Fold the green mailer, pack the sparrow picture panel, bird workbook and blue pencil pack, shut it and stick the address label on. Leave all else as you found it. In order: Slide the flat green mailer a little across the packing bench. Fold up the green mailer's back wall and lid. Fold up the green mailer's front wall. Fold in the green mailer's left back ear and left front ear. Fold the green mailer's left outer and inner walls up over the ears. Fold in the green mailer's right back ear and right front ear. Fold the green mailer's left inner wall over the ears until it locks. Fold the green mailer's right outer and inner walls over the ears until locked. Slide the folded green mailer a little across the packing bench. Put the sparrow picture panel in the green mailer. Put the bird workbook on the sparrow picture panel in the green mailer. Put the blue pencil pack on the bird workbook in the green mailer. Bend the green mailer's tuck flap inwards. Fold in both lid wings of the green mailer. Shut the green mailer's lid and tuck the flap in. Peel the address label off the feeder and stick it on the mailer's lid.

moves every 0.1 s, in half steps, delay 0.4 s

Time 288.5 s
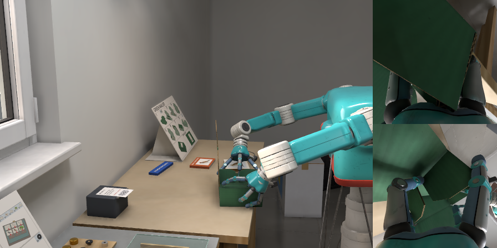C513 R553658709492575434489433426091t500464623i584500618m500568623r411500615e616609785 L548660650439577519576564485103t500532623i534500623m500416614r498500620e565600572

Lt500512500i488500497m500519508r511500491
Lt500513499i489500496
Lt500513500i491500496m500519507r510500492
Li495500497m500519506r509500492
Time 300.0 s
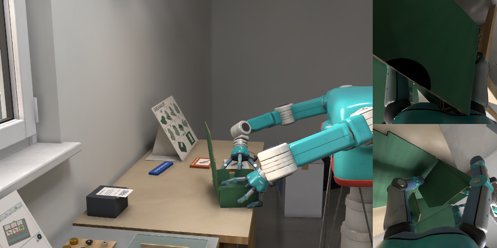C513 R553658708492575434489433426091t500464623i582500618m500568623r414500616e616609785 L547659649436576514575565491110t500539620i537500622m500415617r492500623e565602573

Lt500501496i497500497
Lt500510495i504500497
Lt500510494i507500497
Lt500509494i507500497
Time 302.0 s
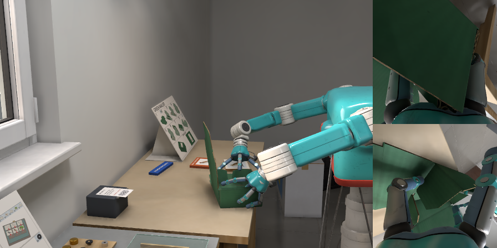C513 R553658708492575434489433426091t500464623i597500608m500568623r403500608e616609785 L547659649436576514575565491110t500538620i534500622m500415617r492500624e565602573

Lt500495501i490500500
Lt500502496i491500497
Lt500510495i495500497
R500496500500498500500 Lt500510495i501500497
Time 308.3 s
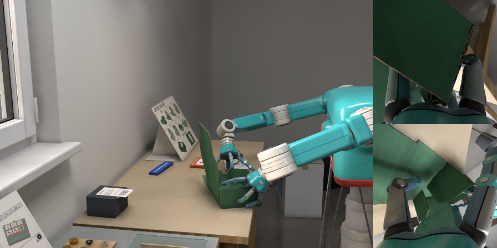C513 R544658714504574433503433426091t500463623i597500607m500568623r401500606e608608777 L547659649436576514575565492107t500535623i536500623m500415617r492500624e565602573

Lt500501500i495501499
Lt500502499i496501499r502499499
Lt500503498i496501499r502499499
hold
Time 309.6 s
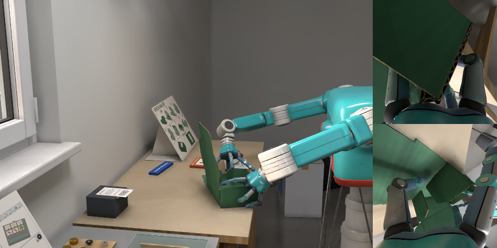C513 R544658714504574433503433426091t500463623i597500607m500568623r402500606e608608777 L547659649436575516575566494108t500536622i536500622m500415617r496500622e565602572

hold
L503498499
hold
hold
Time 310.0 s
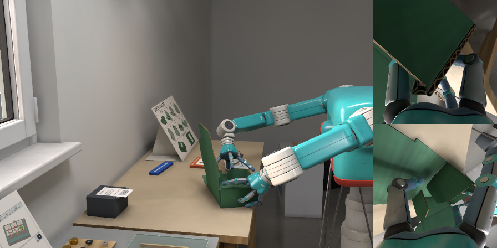C513 R544658714504574433503433426091t500463623i597500607m500568623r402500606e608608777 L547659649434571525574568502107t500536622i536500622m500415617r496500622e568603567

L503498499504500498500
L503498499506500497500
Lt500499502
L502496501503500499500t500498503
Lt500497504
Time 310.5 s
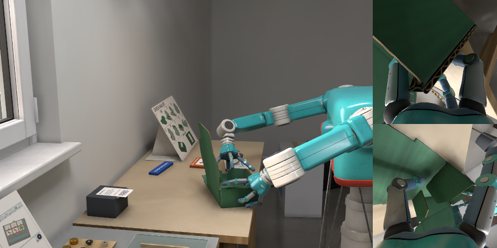C513 R544658714504574433503433426091t500463623i597500607m500568623r402500606e608608777 L547659649434570526573568503107t500536622i536500622m500415617r496500622e568604566

hold
Lt500499502r504500498
Lt500502499m500511506r504500498
Lt500504496m500512506r504500498
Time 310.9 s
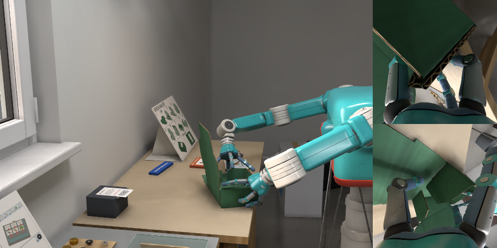C513 R544658714504574433503433426091t500463623i597500607m500568623r402500606e608608777 L548659649435571528575566505106t500534623i536500622m500415617r496500622e569604564

Lt500506494m500511505
L503498499t500507493m500507502
Lt500502498m500508502
Lt500498502m500510503
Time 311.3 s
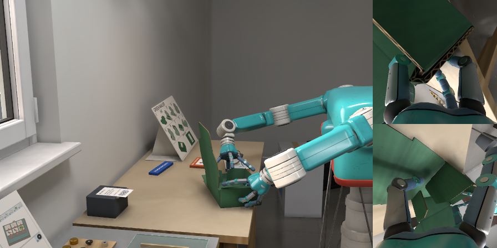C513 R544658714504574433503433426091t500463623i597500607m500568623r402500606e608608777 L548659649435571528575566505103t500533626i536500622m500416618r498500621e569604564

Lt500496504m500513504
Lt500497503m500516504
hold
hold
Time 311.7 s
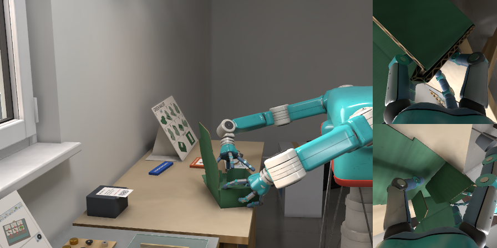C513 R544658714504574433503433426091t500463623i597500607m500568623r402500606e608608777 L548659649435571528575566505101t500539619i536500622m500425621r499500620e569604564

hold
Lm500512503
hold
R492498502500496500500
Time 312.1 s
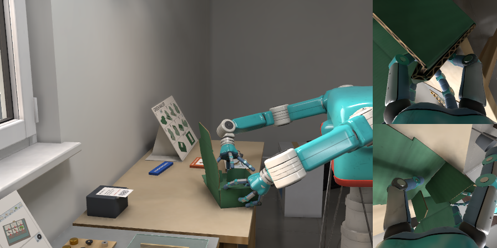C513 R544658714504575433503433426091t500463623i597500607m500568623r402500606e608608777 L547659649435570528574567506093t500535623i536500622m500429622r499500620e569604564

R475498504500490500500 Lm500511503
R467498502500486500500
R475500500500484500500
R487498495500488500500
R498498487
R506500478
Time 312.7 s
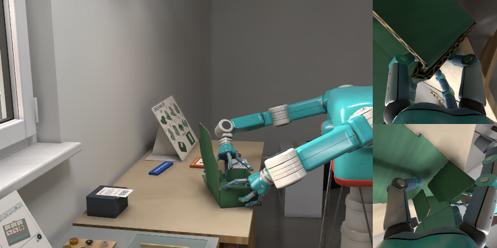C513 R541658715506574433505433426091t500463623i597500607m500568623r402500606e606608773 L547659649434570528574567506092t500535623i536500622m500430622r500500620e569604564

R507502472
R506500469
R507498472
R507496479
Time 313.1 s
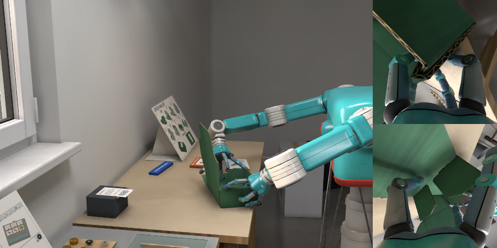C513 R538658713512574434511433427091t500463623i597500607m500568623r402500606e601607766 L547659649434570528574567506092t500535623i536500622m500430622r500500620e569604564

R503496490
hold
R502496497499498502500
hold
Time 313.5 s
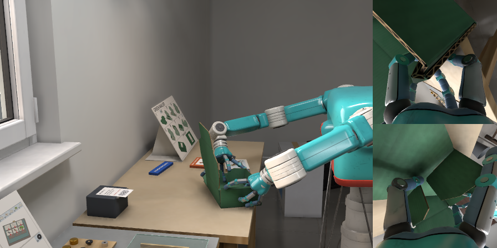C513 R539659707512574434511433426091t500463623i597500607m500568623r402500606e601608764 L547659649434570528574567506092t500535623i536500622m500430622r500500620e569604564

hold
Ri496500503
Ri493500506
Ri494500505r503500503
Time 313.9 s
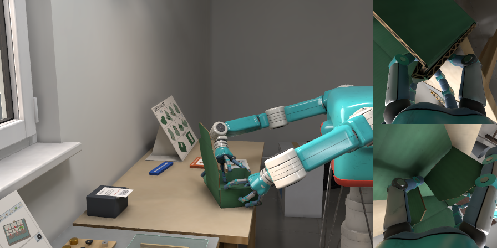C513 R539659706511574434511433427091t500463623i598500607m500568623r401500606e601608764 L547659649434570528574567506092t500535623i536500622m500430622r500500620e569604564

Ri491500507
Ri488500508
Ri489500507
Ri493501505
Ri496501503r502501502
Ri498501502r502501502
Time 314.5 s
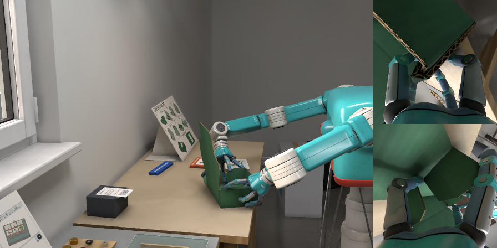C513 R539659706512574434511433427091t500463623i593500611m500568623r402500607e601608764 L547659649434570528574567506092t500535623i535500622m500430622r500500620e569604564

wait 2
Lr488500505
Lr485500506
Lr484500506
Lr494500502
Lr502500499
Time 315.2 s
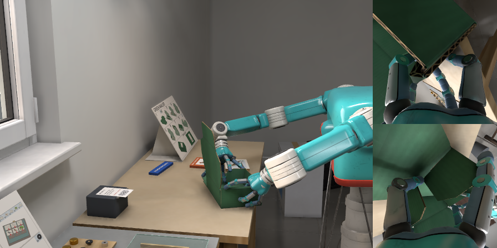C513 R539659706512574434512433427091t500463623i591500613m500568623r403500608e601608764 L547659649434570528574567506092t500535623i535500622m500430622r500500620e569604564

Lt500499501r506500498
hold
hold
hold
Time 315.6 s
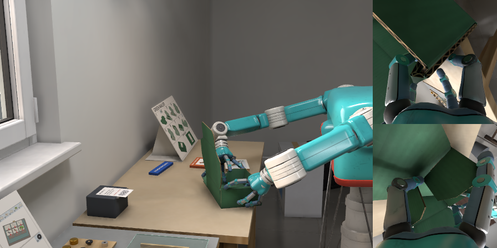C513 R539659706512574434512433427091t500463623i591500613m500568623r403500608e601608764 L547659649434570528574567506092t500535623i535500622m500430622r485500626e569604564

hold
Ri491500506r498500498
Ri490500506
hold
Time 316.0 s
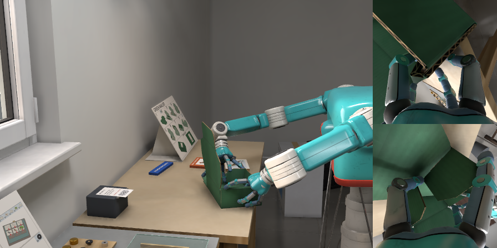C513 R539659706512574434512433427091t500463623i591500613m500568623r403500608e601608764 L548659649435570528574567506092t500535624i535500622m500430622r491500624e569604564

R499498497
Rr499500499
hold
hold
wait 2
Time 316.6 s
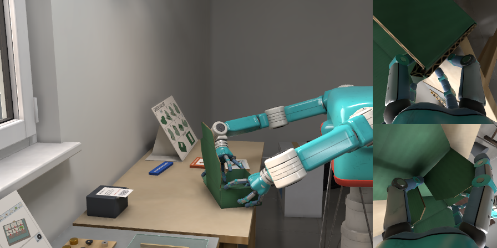C513 R539659706512574434512433427091t500463623i587500615m500568623r401500606e601608764 L548659649435570528574567506092t500535624i535500622m500430622r491500624e569604564

R501498498
R504498498
hold
Lt500500499
hold
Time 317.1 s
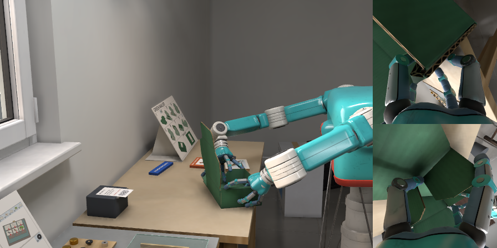C513 R539659706512574434512433427091t500463623i586500615m500568623r401500606e601608764 L548659649435570528574567506092t500535624i535500622m500430622r491500624e569604564

Lt500500498
R501500498
R498500503
R496498507 Lt500500501
R497498505i495500503
Ri494500503
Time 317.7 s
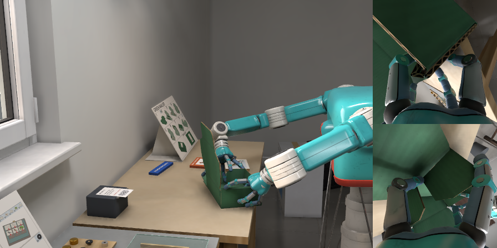C513 R540659706512574434512433427091t500463623i586500616m500568623r400500605e601608765 L547659649434570528574567506092t500535622i535500622m500430622r491500624e569604564

Ri494500503
R500498500
Ri501500500r502500501
Ri500500501r508500507
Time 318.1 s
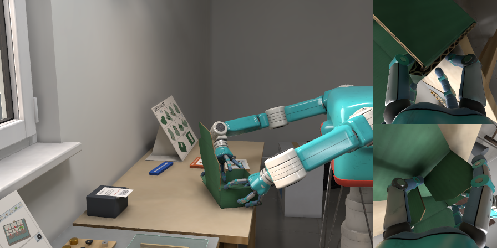C513 R539659707512574434512433427091t500463623i584500617m500568623r400500605e601608765 L547659649434570528574567506092t500535623i535500622m500430622r491500624e569604564

Ri499500502r507500506
Ri495500504r502500502
Ri492500505r498500499
Ri488500506
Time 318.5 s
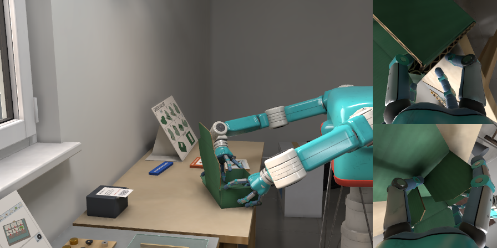C513 R539659707512574434512433427091t500463623i584500617m500568623r402500607e601608765 L547659649434570528574567506092t500535623i535500622m500430622r491500624e569604564

Ri489500505r500500499
Ri492500504r502500501
Ri495501503r503501503
Ri497501502
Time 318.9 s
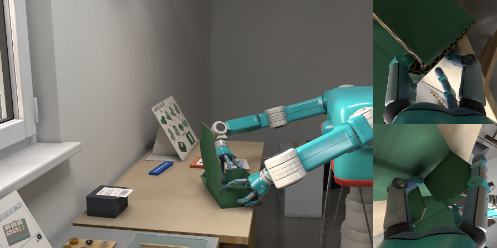C513 R539659708512574434512433427091t500463623i585500618m500568623r405500610e601608765 L547659649434570528574567506091t500535623i535500622m500430622r491500624e569604564

hold
hold
L502502501
Rr501500501 L502502504497502498500
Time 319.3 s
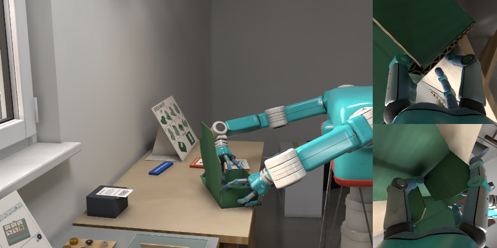C513 R539659708512574434512433427091t500463623i582500619m500568623r406500611e601608765 L547659649434570528574567506092t500535623i535500622m500430622r491500624e569604564

hold
L502502505498502496500
hold
Rr501500501
hold
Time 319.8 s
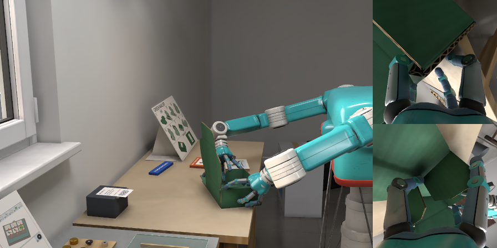C513 R539659708512574434512433427091t500463623i582500619m500568623r406500610e601608765 L547659649434570528574567505092t500535623i534500622m500430622r491500624e569604565

hold
Rr496500496
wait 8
Li492500502m500492498
Lm500491497
L501500503m500490497
Rr497500497 L499498502498500499500t500502501m500493497
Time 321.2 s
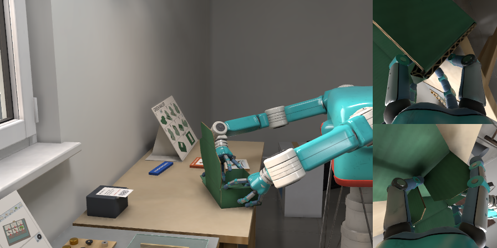C513 R539659708512574434512433427091t500463623i582500619m500568623r404500609e601608765 L547659649435571527574567505092t500535623i534500622m500429622r491500624e569604565

Lt500503501m500501500
Lt500504501m500505502
hold
hold
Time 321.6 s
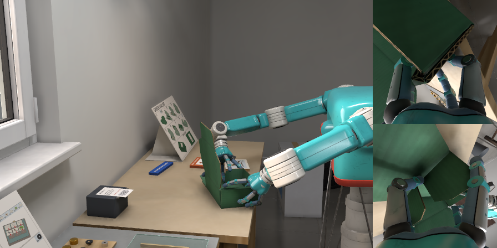C513 R539659708512574434512433427091t500463623i582500619m500568623r404500609e601608765 L548659649435571527575566504101t500534623i530500624m500420619r491500624e569604565

hold
Lt500500499i492500499r508500495
Li492500501m500501500r509500493
Lr508500494
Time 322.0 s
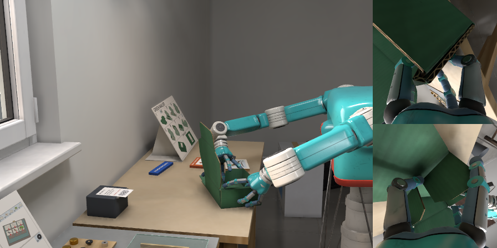C513 R539659708512574434512433427091t500463623i581500619m500568623r403500608e601608765 L548659649435572527575566504099t500535623i529500625m500423620r491500624e568604566

Lr508500494
Lt500499501m500502500r511500492
Lt500499502i496500500m500503501r514500491
Lm500504501r515500489
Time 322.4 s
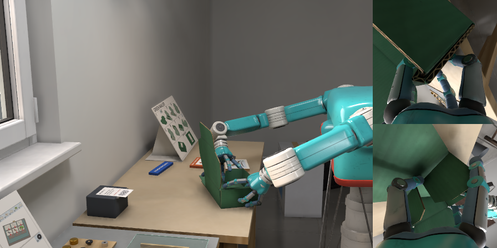C513 R539659708512574434512433427091t500463623i581500619m500568623r403500608e601608765 L547659649435572527575566504098t500535623i526500625m500423620r496500620e568604566

hold
hold
hold
L502498501504502500500
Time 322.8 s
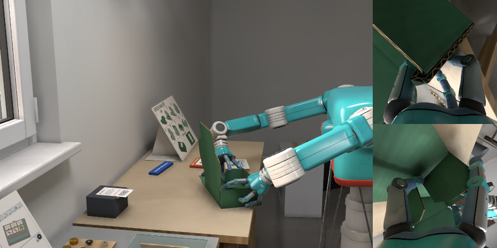C513 R539659708512574434512433427091t500463623i581500619m500568623r403500607e601608765 L547659649435572527575566504096t500534624i525500627m500424620r498500619e568604566

hold
L502498501503500502500
Lt500503498m500500501r504500497
Lt500504497m500500502r506500496
Lt500505496m500502502r508500495
Lt500504498i494500497m500508504r511500492
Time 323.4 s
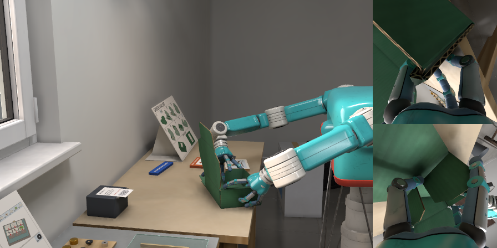C513 R539659708512574434512433427091t500463623i581500619m500568623r403500607e601608765 L547659649436571528575566505095t500533624i525500627m500424620r498500619e569604565

Lt500501501i487500498m500512504r514500490
L502498501t500498503m500515505r515500488
Lt500494505i489500499m500515505
Lt500492504i491501498
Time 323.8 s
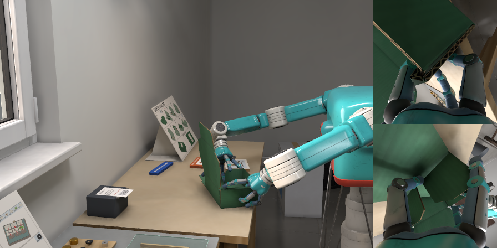C513 R539659708512574434512433427091t500463623i581500619m500568623r402500607e601608765 L547659649435571528575566505100t500536621i525500627m500424621r498500619e569604565

Lt500492503i492501498
Lt500493501i491501498r515500488
hold
hold
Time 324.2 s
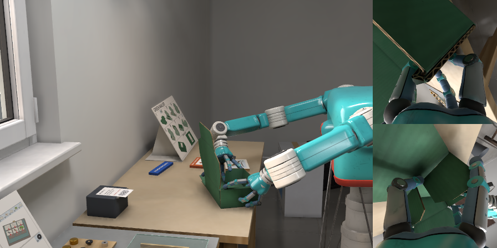C513 R539659707512574434512433427091t500463623i581500619m500568623r402500607e601608765 L548659649435571527574567506096t500536623i522500628m500426622r498500619e569604565

hold
L501502503504502498500
L503502502506502494500
L503502502507502492500
L505502503506502490500t500506495r504500498
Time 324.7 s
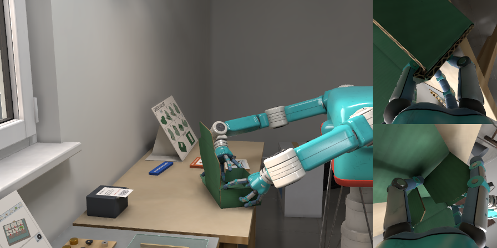C513 R539659707512574434512433427091t500463623i582500619m500568623r402500607e601608765 L548659649435571527575566505093t500533627i522500628m500426622r499500618e569604565

L507502504506504490500t500509494m500515505r506500496
L507504504506504490500t500509494r507500495
L506506501503502490500t500506494i495500499m500516505r511500492e499492497
L506506501501502489500t500498500i497500499r514500489
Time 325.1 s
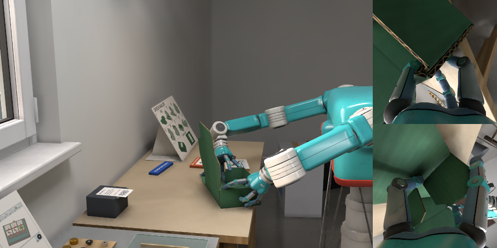C513 R539659707512574434512433427091t500463623i582500619m500568623r402500607e601608765 L548659649437573527577564506093t500532627i522500628m500425622r500500617e569604565

Lt500495503m499517506r515500488
L504506500501502494500
hold
hold
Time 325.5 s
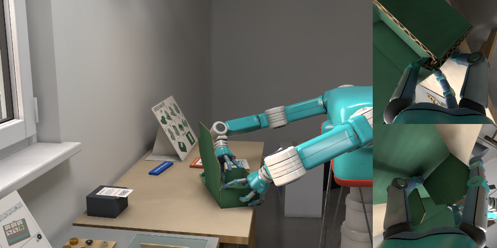C513 R539659707512574434512433427091t500463623i581500619m500568623r402500607e601608765 L548659650440575529579561507103t500541619i518500628m500424621r498500619e569602564

Lt500499501i496500497r508500493
Li484500493r510500491
Lt500498500
Lt500497500i487500495
Lm500519506
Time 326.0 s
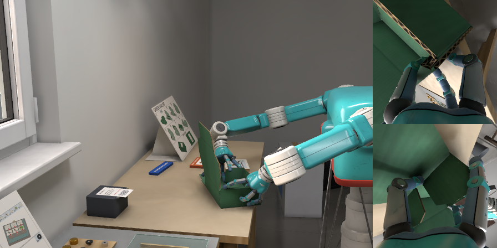C513 R539659708512574434512433427091t500463623i581500619m500568623r402500607e601608765 L548659649441575529579560507099t500536623i519500628m500424621r499500618e569602564

Lt500496500
Lt500496499i488500495m499519506
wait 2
L506506501502500492500
L506506501502500488500
L508506502503502486500
L508506502503502486500
Rr498500498 L510508503503500483500
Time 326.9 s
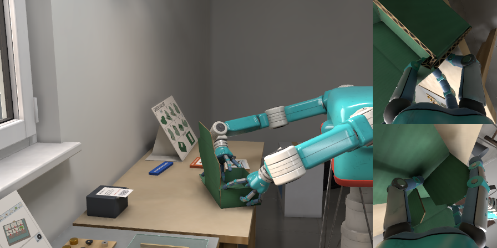C513 R539659708512574434512433427091t500463623i581500619m500568623r402500607e601608765 L548659650441575530580560507097t500534623i516500626m500424621r499500617e569602564

L510508503
L511508501502502488500t500503500
Lt500505501
Lt500507501
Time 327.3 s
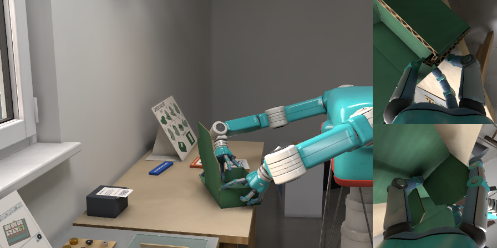C513 R539659708512574434512433427091t500463623i581500620m500568623r402500607e601608765 L549658650444577530582557507097t500533623i517500626m500423621r499500617e569601563

Lt500507501r510500492
Lt500506501
L509512500t500502500
L509514500
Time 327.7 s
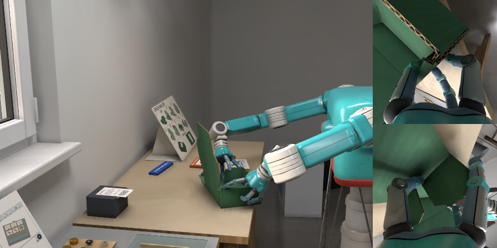C513 R539659707512574434512433427091t500463623i581500620m500568623r401500605e601608765 L549658650446578531583555508098t500534623i516500626m500422620r499500617e569600563

L509516500
L511518501
L511518501
L509518500
